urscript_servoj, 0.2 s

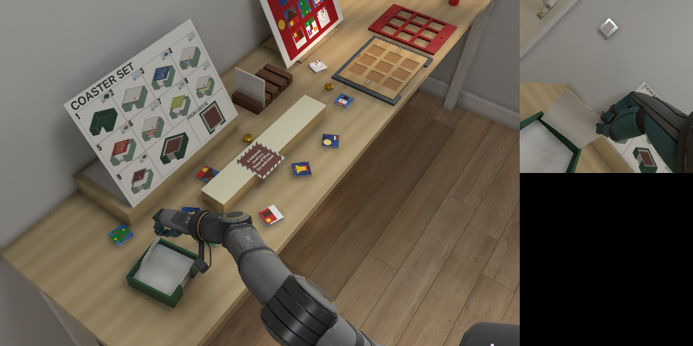R joints -38 42 -48 101 -47 -41 61, 646 79 136, 47 17 -87, 81 30 50, 0, tips 12 36 104, 18 42 105, 3 43 105. Torso joints 507. Base. Camera 26 362 1094, 47 -44 -76, -68 -73 0
servoj([-0.6672, 0.7377, -0.8335, 1.7654, -0.8177, -0.7230, 1.0676])
rq_move(255)
set_thumb([0.012, 0.036, 0.104])
set_index([0.018, 0.042, 0.105])
set_middle([0.003, 0.043, 0.105])
set_torso([0.507])
set_base([0.000, 0.000, 0.0000])

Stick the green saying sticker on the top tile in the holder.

servoj([-0.6470, 0.7788, -0.8117, 1.7787, -0.7976, -0.7594, 1.0362])
set_thumb([0.017, 0.064, 0.089])
set_index([0.016, 0.024, 0.095])
set_middle([0.004, 0.033, 0.099])
set_base([0.000, 0.000, -0.0001])
